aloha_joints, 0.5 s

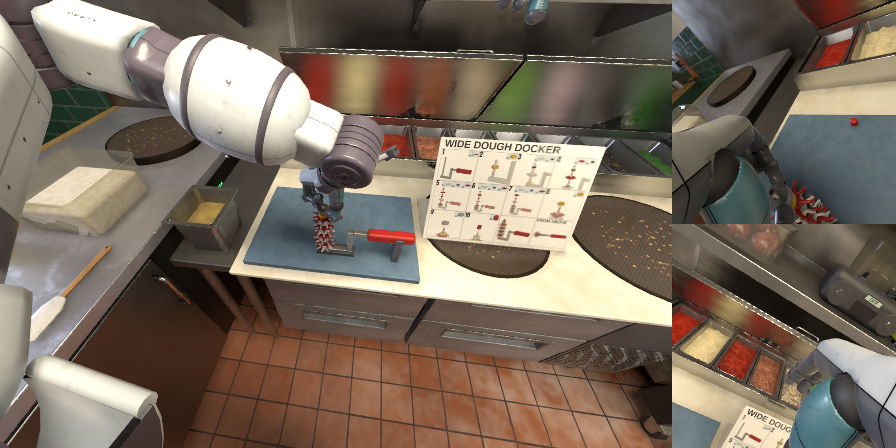R joints 111 35 -52 102 68 -111 54, 683 -125 1461, 0 0 -100, 100 0 0, 119, tips 21 -14 152, 30 130 154, 6 130 155. L joints 125 39 -116 129 71 -99 143, 559 157 1080, -1 0 -100, -58 -81 1, 12, tips 25 -34 133, 26 -79 135, 9 -54 89. Torso joints 528. Base. Head 14 48. Camera 155 20 1502, 65 17 -74, 25 -97 0
[2.178, 0.682, -2.032, 2.252, 1.234, -1.729, 2.489, 0.10, 0.025, -0.034, 0.133, 0.026, -0.079, 0.135, 0.009, -0.054, 0.089, 1.942, 0.614, -0.916, 1.779, 1.181, -1.944, 0.945, 1.00, 0.021, -0.014, 0.152, 0.030, 0.130, 0.154, 0.006, 0.130, 0.155, 0.528, 0.000, 0.000, 0.000, 0.253, 0.833]

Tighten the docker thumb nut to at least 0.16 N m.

[2.264, 0.952, -2.149, 2.374, 0.891, -1.153, 1.591, 0.00, 0.026, -0.049, 0.127, 0.029, -0.063, 0.128, 0.009, -0.054, 0.081, 1.942, 0.615, -0.916, 1.778, 1.181, -1.944, 0.944, 1.00, 0.021, -0.014, 0.152, 0.030, 0.130, 0.154, 0.006, 0.130, 0.155, 0.528, 0.000, 0.000, 0.000, 0.252, 0.830]
